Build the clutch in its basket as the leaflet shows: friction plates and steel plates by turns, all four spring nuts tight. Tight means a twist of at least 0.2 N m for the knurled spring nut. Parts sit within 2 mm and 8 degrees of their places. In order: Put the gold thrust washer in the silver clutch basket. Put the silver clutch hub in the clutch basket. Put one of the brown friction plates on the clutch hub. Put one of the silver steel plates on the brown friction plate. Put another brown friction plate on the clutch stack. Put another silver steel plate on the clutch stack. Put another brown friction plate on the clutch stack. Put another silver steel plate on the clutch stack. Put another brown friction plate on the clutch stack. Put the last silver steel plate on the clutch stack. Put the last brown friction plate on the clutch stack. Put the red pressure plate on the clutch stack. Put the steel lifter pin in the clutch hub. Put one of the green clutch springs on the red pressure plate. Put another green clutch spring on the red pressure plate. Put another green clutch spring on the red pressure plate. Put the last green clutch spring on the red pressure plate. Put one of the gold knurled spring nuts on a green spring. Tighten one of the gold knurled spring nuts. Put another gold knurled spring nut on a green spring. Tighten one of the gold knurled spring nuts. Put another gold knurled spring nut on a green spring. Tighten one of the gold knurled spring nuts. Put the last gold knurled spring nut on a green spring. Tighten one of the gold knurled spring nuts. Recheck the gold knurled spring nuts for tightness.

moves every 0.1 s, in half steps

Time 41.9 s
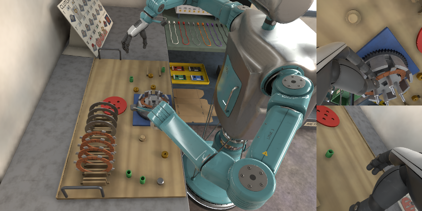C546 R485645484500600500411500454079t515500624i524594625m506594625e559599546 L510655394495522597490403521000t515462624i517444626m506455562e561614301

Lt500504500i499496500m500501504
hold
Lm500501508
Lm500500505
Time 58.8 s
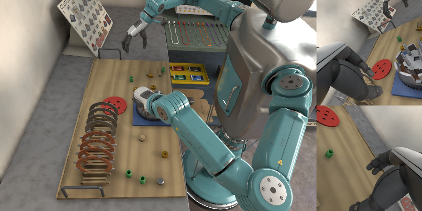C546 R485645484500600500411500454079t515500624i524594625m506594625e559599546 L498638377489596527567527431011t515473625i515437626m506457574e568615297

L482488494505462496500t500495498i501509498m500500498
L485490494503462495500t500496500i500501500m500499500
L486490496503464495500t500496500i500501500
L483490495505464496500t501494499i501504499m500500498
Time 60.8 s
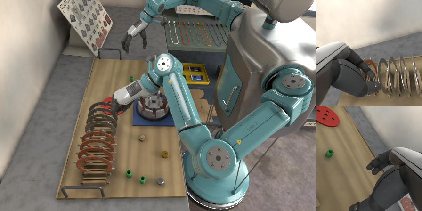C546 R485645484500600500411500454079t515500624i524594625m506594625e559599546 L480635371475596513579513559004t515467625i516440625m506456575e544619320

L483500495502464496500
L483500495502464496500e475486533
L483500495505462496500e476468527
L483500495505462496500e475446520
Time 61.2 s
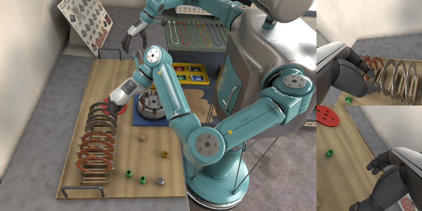C546 R485645484500600500411500454079t515500624i524594625m506594625e559599546 L476635370475596508560509579004t515467625i516440625m506456575e539616327

L483500495503462495500e478434518
L482500494503464495500e479436522
L482498494505464496500e481444528
L483500495505462496500e484452531
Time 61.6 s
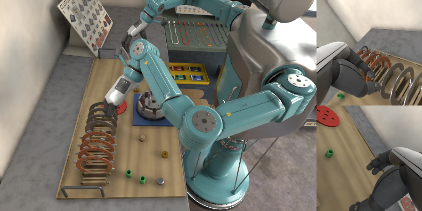C546 R485645484500600500411500454079t515500624i524594625m506594625e559599546 L473635368476597504536505593004t515467625i516440625m506456575e534603332

L483498495503462495500e484456538
L483498495503464495500e486464540
L483500495505464496500e487470541
L483510495503468497500e489480540
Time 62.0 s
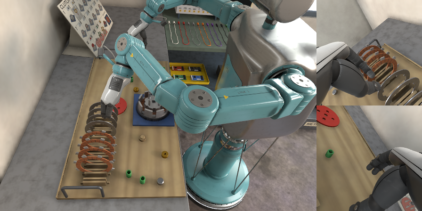C546 R485645484500600500411500454079t515500624i524594625m506594625e559599546 L469635367479598501509501600004t515467625i516440625m506456575e531595340

L485516497502474496500e492488538
L487520497502484499500e493494526
L492518499500492500500e497498515
L496512498500496500500
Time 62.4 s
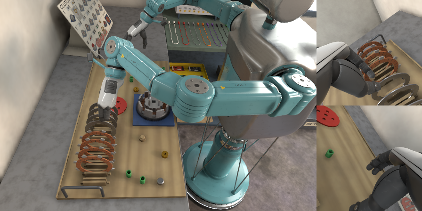C546 R485645484500600500411500454079t515500624i524594625m506594625e559599546 L467639367480598499495500600004t515467625i516440625m506456575e530593346

hold
hold
hold
L498506501500502500500
L497514500e498498501
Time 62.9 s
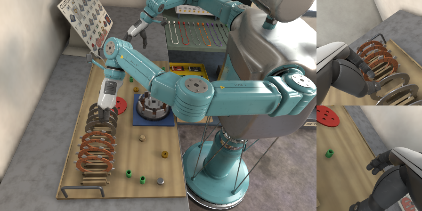C546 R485645484500600500411500454079t515500624i524594625m506594625e559599546 L466639366480598499495500600004t515467625i516440625m506456575e530594346

L496522501e500494503
L496524501500500497500
L496520501
L497514500
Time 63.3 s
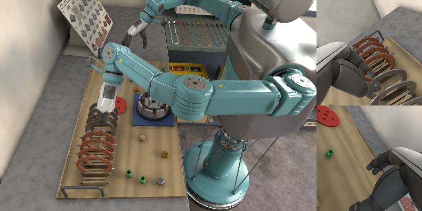C546 R485645484500600500411500454079t515500624i524594625m506594625e559599546 L466644367482598499495500600004t515467625i516440625m506456575e530594348

hold
hold
Lt500495499i500501500
Lt500493499i500503500
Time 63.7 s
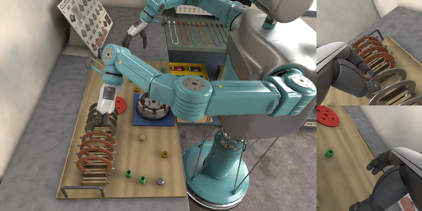C546 R485645484500600500411500454079t515500624i524594625m506594625e559599546 L465645367482598499495500600003t515466625i516440625m506456575e530595348

hold
Lt500496500i500504500
Lt499497500i500504500
Lt500497500
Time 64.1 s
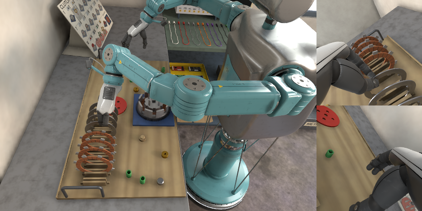C546 R485645484500600500411500454079t515500624i524594625m506594625e559599546 L465645367482598499495500600000t515460624i516444625m506456575e530595348

Lt500498500i500503500
Lt501497499i501503499m500500499
Lt501493497i501507497m500500497
Lt501491496i502509496
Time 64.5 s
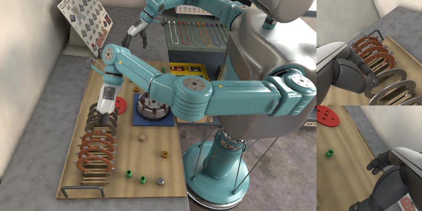C546 R485645484500600500411500454079t515500624i524594625m506594625e559599546 L465645367482598499495500600000t516458624i516446625m506456573e530595348

Lm500500497
L500500500m500500497
Lm500500497
Lm500500497
Lm500500497
L500498500
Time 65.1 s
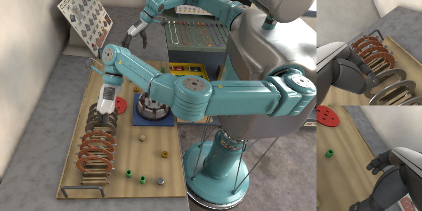C546 R485645484500600500411500454079t515500624i524594625m506594625e559599546 L465645367482598499495500600000t516458624i517446625m506456568e530595348

L500490500m500500497
L500476500
L503454500m500500497e506460498
L510434500e509440495
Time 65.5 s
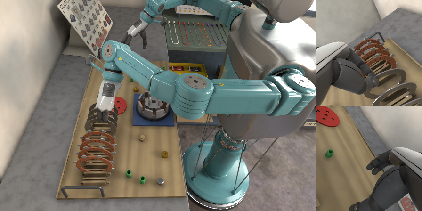C546 R485645484500600500411500454079t515500624i524594625m506594625e559599546 L465640367482598499495500600000t516458624i517446625m506456565e530591348

L520416499e513424494
L531410501500502500500e521414488
L537410501503502500500e530410486
L539418504506500498500e534416491
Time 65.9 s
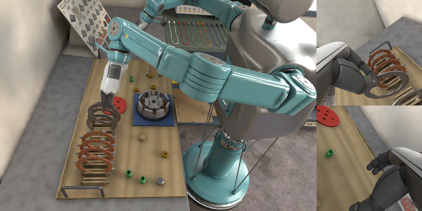C546 R485645484500600500411500454079t515500624i524594625m506594625e559599546 L471622367481598500496499600000t515458623i517446625m506456564e534573345

L538442508515500496500e532436485
L534468511523500497500e527456476
L530494512530500496500e524476463
L527506514535500495500e520492455
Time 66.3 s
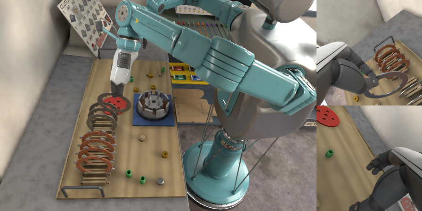C546 R485645484500600500411500454079t515500624i524594625m506594625e559599546 L479614370483597515496484599000t515458623i517446625m506456564e541563340

L529512517539502494500
L529512517539502494500
L528512516537500496500
L528514516537500496500
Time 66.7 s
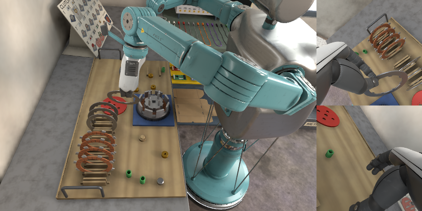C546 R485645484500600500411500454079t515500624i524594625m506594625e559599546 L485616374486590542496457590000t515458623i517446625m506456564e544566329

L528514516537500496500
L528514516537502496500
L528514519537502496500
L528516519539502494500
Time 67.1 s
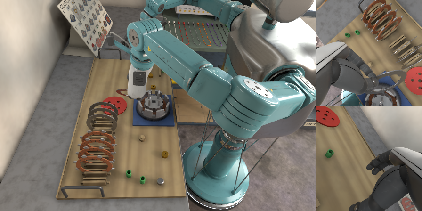C546 R485645484500600500411500454079t515500624i524594625m506594625e559599546 L490619378488577562495437577000t515458624i517446625m506456564e548572318

L529518517539502494500t502491497m500499499
L529522517537500496500
L531526519537500496500
L530532522537502496500e527542460
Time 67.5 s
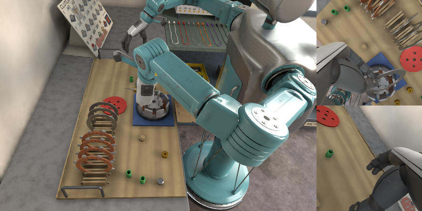C546 R485645484500600500411500454079t515500624i524594625m506594625e559599546 L498623384491555583493416554000t516459624i517446625m506455563e553581308

L532536521537502496500e528548462
L533538522537502496500
L533538522537502496500
L532538523537502496500
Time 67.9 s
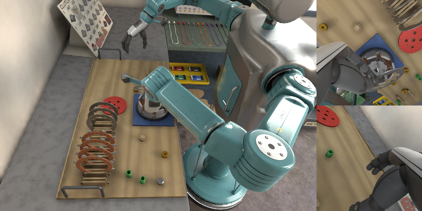C546 R485645484500600500411500454079t515500624i524594625m506594625e559599546 L505630390494530595490405529000t516459624i517446625m506455563e558591301

L528542519535500495500
L523548515530500496500
L513552510524502498500
L507554505519500498500
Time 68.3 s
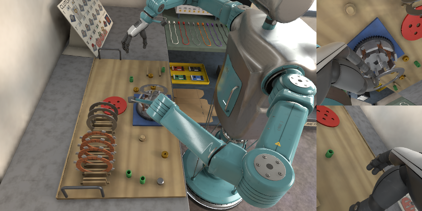C546 R485645484500600500411500454079t515500624i524594625m506594625e559599546 L510639393495508600488401507000t516459624i517446625m506455563e562602298

L503544500512500498500
L502528499507500499500
L500514500
hold
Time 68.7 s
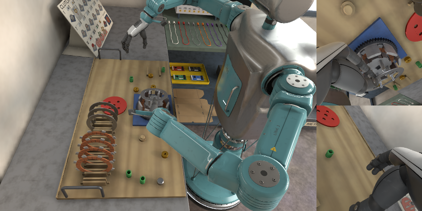C546 R485645484500600500411500454079t515500624i524594625m506594625e559599546 L510646393495502600487401501000t516459624i517446625m506455563e563606298

hold
hold
L501504502500502500500
L501510502503502500500
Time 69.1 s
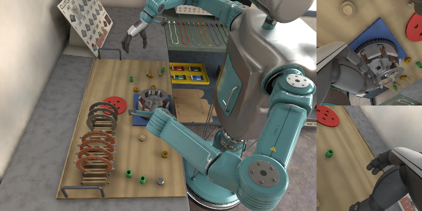C546 R485645484500600500411500454079t515500624i524594625m506594625e559599546 L510646394495502600488401501000t516459624i517446625m506455563e563606298

L501516502504502502500
L501520502505502503500
L501518502504502502500
L500512500503502500500
